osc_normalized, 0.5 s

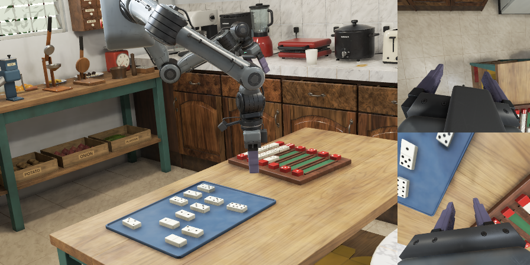R 318 -555 894, 0 0 -100, 22 98 0, 44. L 579 255 1057, 41 7 -91, 33 -94 7, 94. Base. Camera -57 -2026 1434, 14 95 -27, 98 -17 -8

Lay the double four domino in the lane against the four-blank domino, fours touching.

[-0.335, -0.536, -0.062, 0.000, 0.002, -0.574, 0.07, 0.000, 0.000, 0.000, 0.000, 0.000, 0.000, -1.00, 0.000, 0.000, 0.000]
